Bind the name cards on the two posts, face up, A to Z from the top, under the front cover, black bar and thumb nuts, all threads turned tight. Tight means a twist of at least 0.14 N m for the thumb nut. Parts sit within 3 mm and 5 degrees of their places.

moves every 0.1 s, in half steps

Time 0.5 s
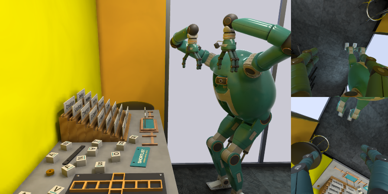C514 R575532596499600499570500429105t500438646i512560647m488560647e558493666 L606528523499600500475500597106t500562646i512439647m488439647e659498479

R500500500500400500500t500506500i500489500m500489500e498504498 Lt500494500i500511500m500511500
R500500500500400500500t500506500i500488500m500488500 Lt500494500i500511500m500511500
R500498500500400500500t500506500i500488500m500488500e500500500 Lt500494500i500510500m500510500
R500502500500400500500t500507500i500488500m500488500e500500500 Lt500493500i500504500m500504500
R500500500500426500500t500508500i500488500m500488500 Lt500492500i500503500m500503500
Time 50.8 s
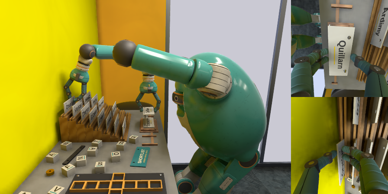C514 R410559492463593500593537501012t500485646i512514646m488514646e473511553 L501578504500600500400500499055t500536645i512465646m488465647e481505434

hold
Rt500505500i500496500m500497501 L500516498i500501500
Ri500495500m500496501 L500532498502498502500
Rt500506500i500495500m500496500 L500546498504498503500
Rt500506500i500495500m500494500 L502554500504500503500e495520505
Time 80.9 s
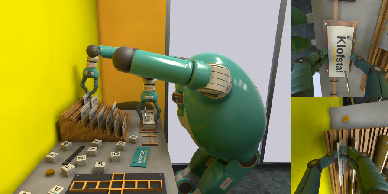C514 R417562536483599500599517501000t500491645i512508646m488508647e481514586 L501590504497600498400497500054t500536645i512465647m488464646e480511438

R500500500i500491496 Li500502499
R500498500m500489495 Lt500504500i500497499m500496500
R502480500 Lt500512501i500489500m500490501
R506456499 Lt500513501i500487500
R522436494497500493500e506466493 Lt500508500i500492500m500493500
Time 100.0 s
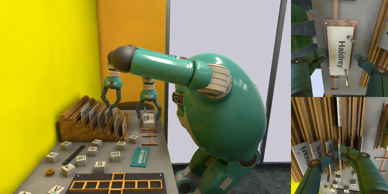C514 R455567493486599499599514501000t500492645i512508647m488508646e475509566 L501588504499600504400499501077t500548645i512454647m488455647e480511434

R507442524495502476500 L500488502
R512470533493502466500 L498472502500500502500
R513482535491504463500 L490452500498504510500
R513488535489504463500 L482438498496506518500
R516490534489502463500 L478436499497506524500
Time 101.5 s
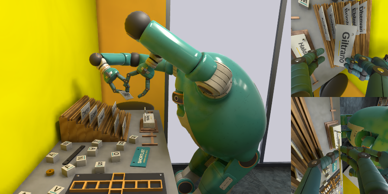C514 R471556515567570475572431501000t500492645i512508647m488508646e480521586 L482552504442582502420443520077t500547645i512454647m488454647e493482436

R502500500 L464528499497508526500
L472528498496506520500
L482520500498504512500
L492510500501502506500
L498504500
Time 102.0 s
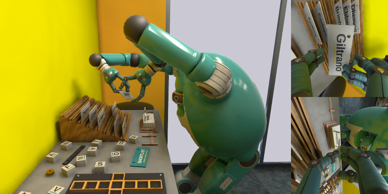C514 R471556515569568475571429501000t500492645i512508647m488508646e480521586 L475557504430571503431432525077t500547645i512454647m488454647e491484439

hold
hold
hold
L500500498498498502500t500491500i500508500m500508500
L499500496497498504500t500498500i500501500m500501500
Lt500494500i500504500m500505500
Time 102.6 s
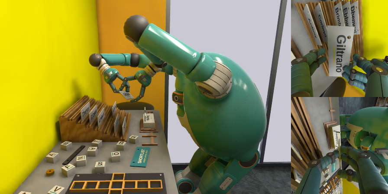C514 R471556515569568475571429501000t500492645i512508647m488508646e480521586 L475557503429571502432431525068t500543645i512457647m488458647e491484440

Lt500495500i500505500m500505500
Li500505500
Lt500496500i500505500m500505500
Lt500498500i500502500m500502500
Lt500493499i500506499m500505499
Lt500498500i500502500m500502500
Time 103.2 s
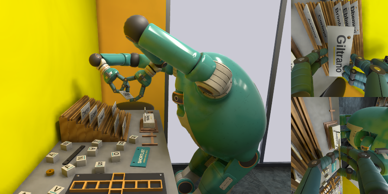C514 R471556515569568475571429501000t500492645i512508647m488508646e480521586 L475557503429570502432431525055t500536645i512464647m488464646e491484440

Lt500494499i500505499m500505499
Lt500494499
Lt500496500i500503500m500504500
Rt500509496i500492496m500493497 Lt500497500m500503500
Rt500503499i500497499m500498499 Lt500498500i500502500m500502500
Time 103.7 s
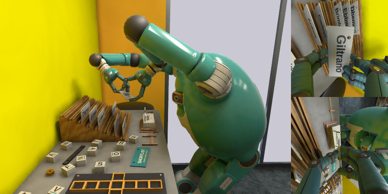C514 R471556515569568475571429501000t500492645i512508647m488508646e480521586 L475557503429570502432431525053t500535645i512465647m488465646e491484440

Rt500499500i500501500m500501500 Li500501500
Rt500498500i500502500m500502500 Lt500499500
Rt500497500i500503500m500503500 Lm500501500
Rt500496500i500504500m500504500
Ri500504500m500503500
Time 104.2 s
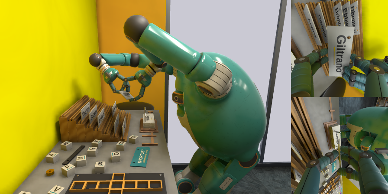C514 R471556515569568475571429501006t500488645i512511647m488512646e480521586 L475557503429570502432431525054t500536646i512464647m488465647e491484440

Rt500497500 Lt500499500
Rm500501500
hold
R498498502 L502502498
R488490508500500502500 L511510496
R479482514501500506500 L522518494499498496500
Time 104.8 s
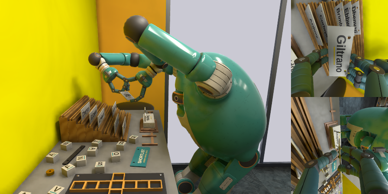C514 R469555516568569475572430501011t500485645i512514647m488513646e480521586 L477559503429571502432431525054t500536646i512464647m488465647e491485440

R474490525505498517500 L529520496501494486500e499504506
R477500532509498526500 L533520499502492478500i500501500e496506497
R483506535508498532500 L531514500504492472500e494510491
R485508536507496534500 L528512502502490470500
R485510536510496533500 L526510503502490470500
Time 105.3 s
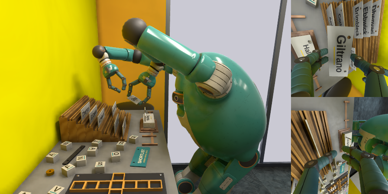C514 R464555525550585481586449499012t500485645i512514647m488513646e484516591 L485563502445583499418446518054t500536646i512464647m488465647e490487440

R485514536510498533500 L528512504504490470500
R485512534508498532500e525482528 L526510503504490472500
R485512532508496532500e528480530 L526510503504492470500
R486516528509496535500e525490528 L526512503504492470500
R487522524510498533500e523494525 L524512503502490470500
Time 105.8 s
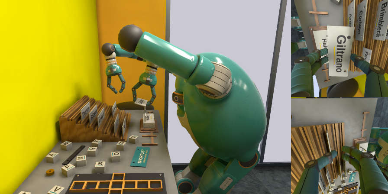C514 R459560534518598491598482499012t500485645i512514647m488514646e491512599 L493567503474596499404474508054t500536646i512464647m488465647e486493436

R488530518510498533500 L524512503502490470500
R492532511510498533500 L526512503504490472500
R493536505508496532500 L526520503503490474500
R493536503506496530500 L524526503503492476500
R496530501505498524500 L516530501501496484500
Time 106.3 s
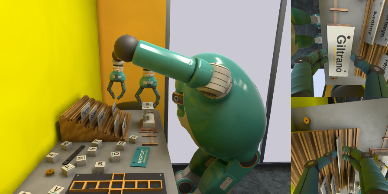C514 R456569537490600498600510501012t500485645i512514647m488514646e495513604 L500572504497600500400497500054t500536646i512464647m488465647e483501434

R496520499505500517500 L508528500
R498512500 L504518499500500498500
hold
hold
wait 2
R500506500 L500504502
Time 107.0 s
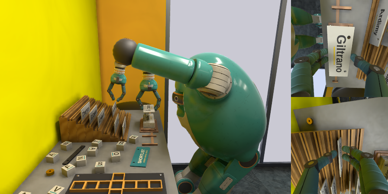C514 R455572537483599500599517501012t500485645i512514647m488514646e495513605 L501576504500600500400500500054t500536646i512464647m488465647e482504434

R498514500 L498506502
R496524499 L498510500
R494528499 L500512500
R496524499 L502512500
R498516500 L500510500
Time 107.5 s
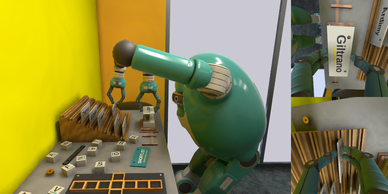C514 R454577537483599500599517501012t500485645i512514647m488514646e494516604 L501578504500600500400500500054t500536646i512464647m488465647e481506434

R498508500 L500506500
hold
hold
R502500502
Rt500504500i500495500m500496500 L500504500
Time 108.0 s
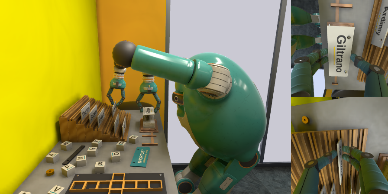C514 R454579537483599500599517501011t500485645i512514647m488513646e494517604 L501579504500600500400500500054t500536646i512464647m488465647e481506434

R500500500t500505500m500495500 L500518500502500502500
Ri500494500 L500534498
Rt500505500i500494500m500495500 L500538498502500502500
Rt500505500i500494500m500495500 L500532500
Rt500501500i500498499m500499500 L500520500502500500500
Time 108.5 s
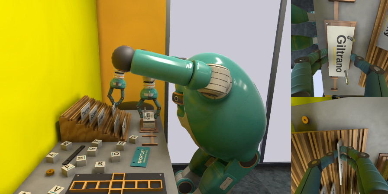C514 R454578537483599500599517501001t500490646i512508648m488508647e494517604 L501587504498600501400498500054t500536646i512464647m488465647e480510435

Rt500505497i500495497m500496498
Rt500510494i500492495m500493496
Rt500514493i500489495m500491495
R500498500t500513494 Lt500499500i500501500m500501500
R502480500 Lt500499500i500501500m500501500
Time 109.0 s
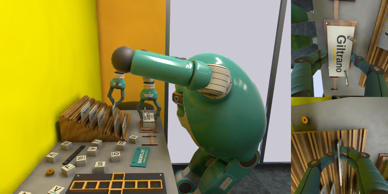C514 R454579537483599500599517501000t500491645i512507647m488507646e494517604 L501588504498600502400498500055t500536646i512464647m488465647e480511435

R506458499 Lt500501500i500499500m500499500
R512436492497500493500 Lt500502500i500497500m500498500
R517426487495500483500e498466487 L500498500t500504500i500496500m500496500
R519442479493502472500e488476479 L498484500t500505500i500495500m500495500
R518468473493504466500 L496466499499500504500t500509500i500492500m500491500
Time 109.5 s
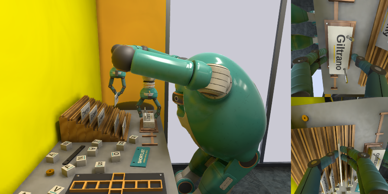C514 R458563534495600497600505500000t500492645i512507647m488508646e494510602 L501586504498600502400498500062t500540646i512461647m488461647e480510435

R516484473491502465500 L488446500497504514500e514448501
R515488475491502465500 L478432499498508522500
R517492475491504463500 L473430501496510528500
R518492473491504463500 L469436500496510532500
R515492475491504465500 L469438500496510532500
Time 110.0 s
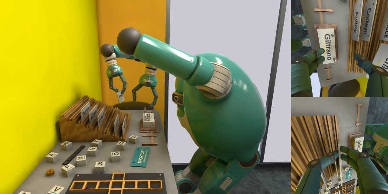C514 R464559526532594487595468498000t500492645i512507647m488508646e487513595 L494567504474597500404474508075t500547646i512455647m488454647e485495436

R515494475491502465500 L469438500496510532500
R518494473491502465500 L470440498496510530500
R518494473491504463500 L470444498496510532500
R515494475491504463500e482516476 L467456499496510532500
R515494475490502467500 L463474501496510532500
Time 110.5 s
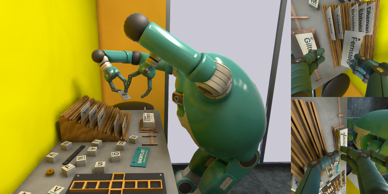C514 R469557518560577478578438500000t500492645i512507647m488508646e482518588 L484552504447585500417448518075t500547646i512455647m488454647e492483436

R514496480493502474500 L460502498496510530500
R511498486496502481500 L460526498496510528500
R504498493498502491500 L467530499498508522500
L478524499499506516500
L488512500
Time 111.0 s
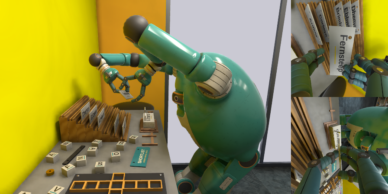C514 R471556515569568475571429501000t500492645i512507647m488508646e480521586 L475557503431572502430433525075t500547646i512455647m488454647e491485439

Le504496503
L500502500500500500500
hold
hold
L500498500499500504500t500496500i500504500m500504500
L500498502498500508500t500494500i500506500m500506500
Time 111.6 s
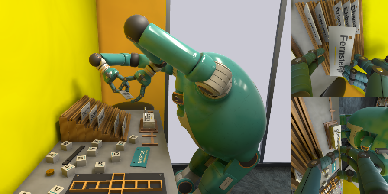C514 R471556515568569475571429501000t500492645i512507647m488508646e480521586 L475557503429571502432431525074t500546646i512455647m488455647e491484440

L500498502t500496500i500503500m500503500
Li500503500m500503500
Lt500495500i500505500m500505500
hold
Lt500495500i500505500m500505500
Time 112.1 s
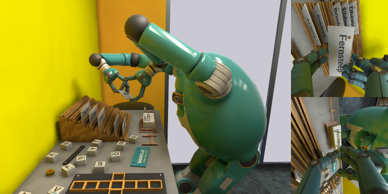C514 R471556515568569475571429501000t500492645i512507647m488508646e480521586 L475557504428569502433430525060t500539646i512462647m488462647e492484441

Lt500496499
Lt500491498i500507499m500507499
Lt500499500i500501500m500501500
Lt500501500
hold
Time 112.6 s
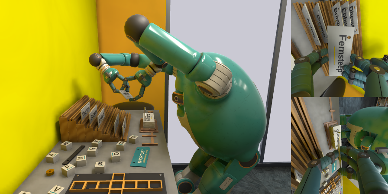C514 R471556515568569475571430501000t500492645i512507647m488508646e480521586 L475557504428569502433430525055t500536645i512465647m488465647e492484441

Rt500508496i500492496m500493497
Rt500503499i500497499m500498499
Rt500499500i500501500m500501500
Rt500498500i500502500m500502500
Rt500497500i500503500m500503500
Rt500496500i500504500m500504500
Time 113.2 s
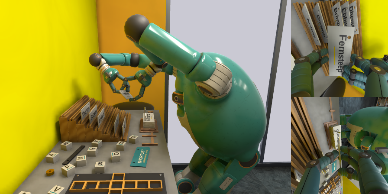C514 R471556515568569475571429501005t500489645i512510647m488511646e480521586 L475557504428569502433430525055t500537645i512465647m488465647e492484441

Ri500504500m500503500 Lt500499501
hold
R498498500t500499500m500501500 L502502498
R487490502500500502500t500499500 L511510496498500498500t500499500
R475482501501498506500 L522518494499498496500
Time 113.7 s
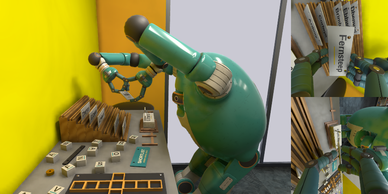C514 R469555516568569475572430501011t500486645i512514647m488513646e480521585 L477559503429570501433431526055t500537646i512465647m488465647e492484441

R466486489505498515500 L529520496501494486500
R461494472507498526500 L533520497503492476500t500499499
R461500463508498532500e489474465 L531514500504492472500
R461504463509498535500e491472465 L528512502504490470500
R464506466509496535500e492476468 L526510503504490470500i500501499
